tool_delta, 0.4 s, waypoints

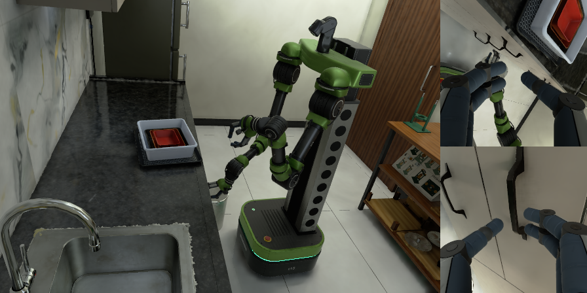R 53 1175 1474, -81 57 -14, -56 -82 -10, 26, tips 0 -22 145, 12 21 146, -12 21 147. L 131 680 1250, -46 80 38, -56 -60 57, 18, tips 0 18 145, 12 -18 147, -12 -17 147. Base. Camera 1709, 6 50 86, 99 -11 0

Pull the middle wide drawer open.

R501498561500500500494t500504500i500497499m500497500 L500500500500500500499t500500500i500500500m500500500 B500500500
